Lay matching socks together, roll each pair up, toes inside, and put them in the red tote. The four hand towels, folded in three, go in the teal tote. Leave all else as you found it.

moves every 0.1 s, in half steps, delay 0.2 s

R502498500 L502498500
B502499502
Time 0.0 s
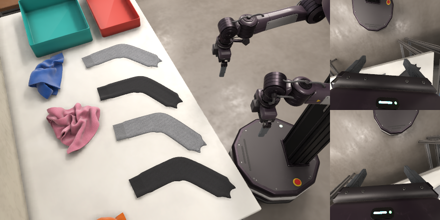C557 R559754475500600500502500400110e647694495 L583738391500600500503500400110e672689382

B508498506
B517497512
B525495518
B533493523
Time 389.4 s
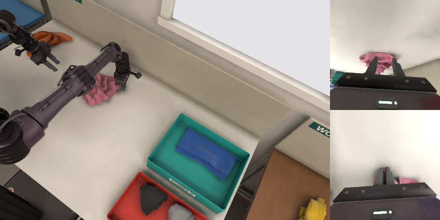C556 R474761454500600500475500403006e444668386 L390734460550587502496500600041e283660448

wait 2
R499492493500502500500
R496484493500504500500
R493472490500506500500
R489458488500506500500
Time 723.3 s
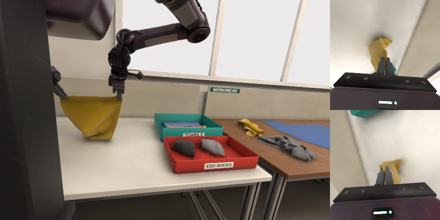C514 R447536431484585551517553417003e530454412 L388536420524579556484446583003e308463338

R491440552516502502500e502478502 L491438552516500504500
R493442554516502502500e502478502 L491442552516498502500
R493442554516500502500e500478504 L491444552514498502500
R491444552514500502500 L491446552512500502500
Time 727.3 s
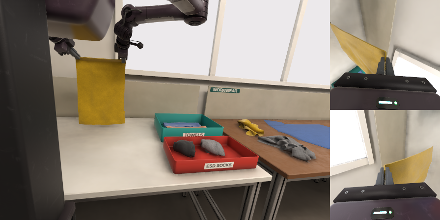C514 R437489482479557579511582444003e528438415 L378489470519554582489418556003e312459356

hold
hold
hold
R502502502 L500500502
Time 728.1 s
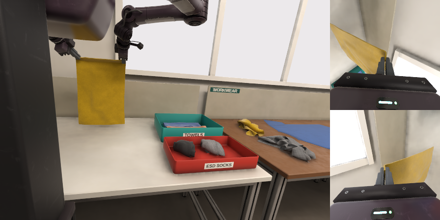C514 R437490483479558579511582444003e528439416 L378490471519554582489418556003e312459357

R500510516 L496510520
R500508512 L498508514
R500504508 L498504508
R500502502 Le502498506
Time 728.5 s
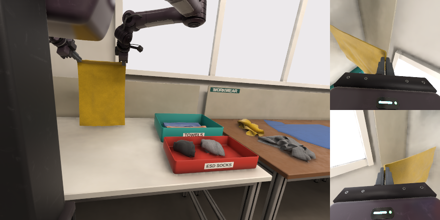C514 R437493487479557579511582444003e527440416 L376493476519554582489418556003e314461359

L500498498
hold
hold
hold
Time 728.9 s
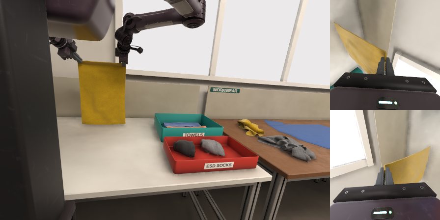C514 R436494489479557579511582444003e526440417 L376494477519554582489418556003e314460360

hold
R502496498
hold
hold
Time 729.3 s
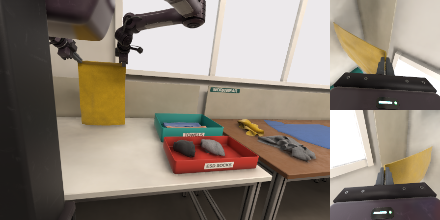C514 R436494489479557579511582444003e526440417 L376494477519554582489418556003e314460360

hold
hold
hold
hold
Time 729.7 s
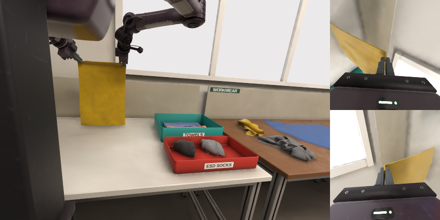C514 R436494489479557579511582444003e526440416 L376494477519554582489418556003e314460360

R502496496
Re496506502 L500496498e502506506
Re496512502 Le502512508
Re496518502 Le502518510
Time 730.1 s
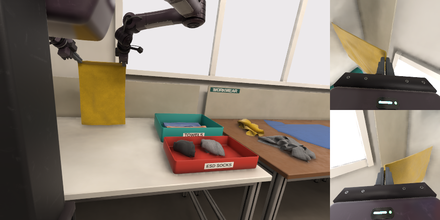C514 R436493489479557579511582444003e526441416 L376494477519554582489418556003e314461360

Re496520502 Le502520510
R500496498e494522502 Le502524510
Re494524504 Le504526512
Re494524502 Le504526512
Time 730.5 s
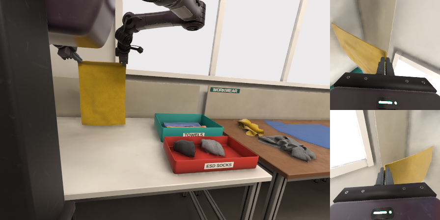C514 R436494489479557579511582444003e526444416 L376494477519554582489418556003e314464361

Re494522502 Le504524512
Re494522502 Le504524512
Re494522502 Le504524512
Re494522502 Le504522512
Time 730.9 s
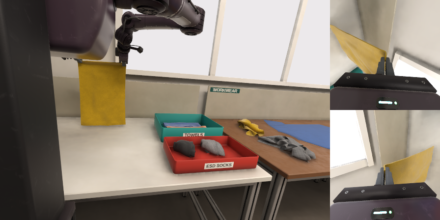C514 R436493489479557579511582444003e526448417 L376494477519554582489418556003e314469363

R502500498e494518502 L500498498e504516510
Re496510502 Le504512508
hold
L502500496
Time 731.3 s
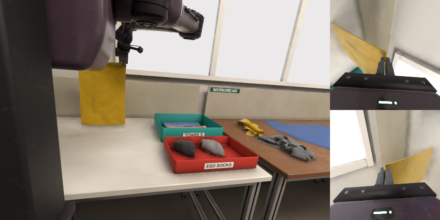C514 R436494489479557579511582444003e525453417 L376494477519554582489418556003e314473364

hold
hold
hold
hold
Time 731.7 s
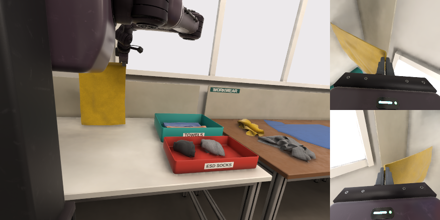C514 R436493489479557579511582444003e525453417 L376494477519554582489418556003e314474365

hold
hold
hold
hold
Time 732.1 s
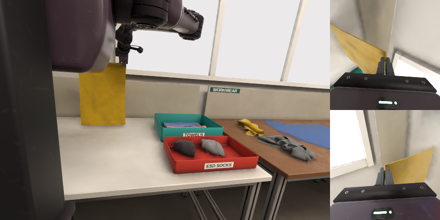C514 R436494489479557579511582444003e525453417 L376494477519554582489418556003e314474365

hold
hold
R502504486 L502504488
R505510476 L503512476
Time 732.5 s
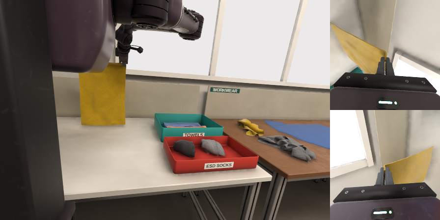C514 R436494489479557579511582444003e525453417 L376494477519554582489418556003e314474365

R507518462 L505518462
R509524452 L507522452
R511528448498500500500 L509528448500500500500
R511530446 L509530446498502500500
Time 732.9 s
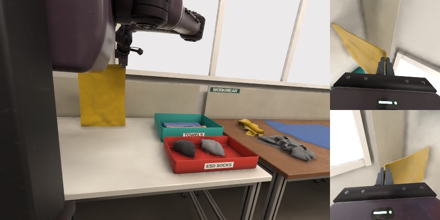C514 R437497483479557579511582444003e526454416 L377497472519554582489418556003e313475361

R509530444496502500500 L509530444496500500500
R511530442494502500500 L509530442494500500500
R511532442494500498500e502502498 L509532440494500500500
R511534440494500498500 L511534440494500500500
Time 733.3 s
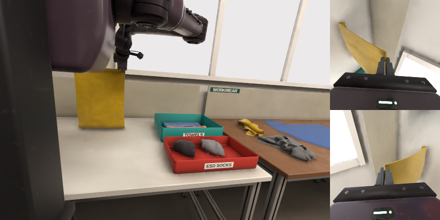C514 R439504471479559578511581442003e529457415 L379504460519555581489419558003e310476354

R511534440494500498500 L511536440492500500500
R511538440492500498500e496500502 L511536442492500498500
R511540442492500498500e492482504 L511540442492500498500
R509540442492500498500e486470506 L509542442492500498500
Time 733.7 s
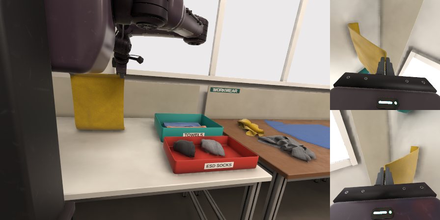C514 R442512459480563575512578438003e530458414 L382512447520560578488423562003e308477347

R509542442492500500500e484468508 L509542442492500500500
R511544442490502498500e480472508 L509542442492500500500
R511544442490500498500e476480511 L511544444490500498500
R511546444488500498500e474482511 L511546444490500498500
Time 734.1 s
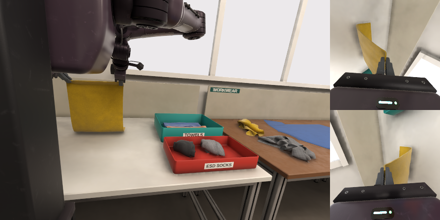C514 R445522445480568570513573433003e526451416 L384522433521564574487427567003e306476339

R511546444486500498500e472490513 L509548444488500500500
R511546444486500498500e472502515 L509548444488500498500
R511548444488500498500 L511550444486500498500
R511548444486500498500 L509548446486500498500
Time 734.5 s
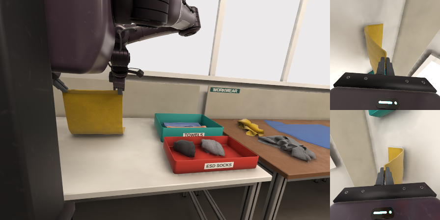C514 R447531434481574565514567427003e521449418 L386532423522569569486432572003e306477335

R511548446486500496500 L511548448486500498500
R511546448486500496500 L511546448486500498500
R509546448486500498500 L509546448486500498500
R509546446484500498500 L509546448484500498500
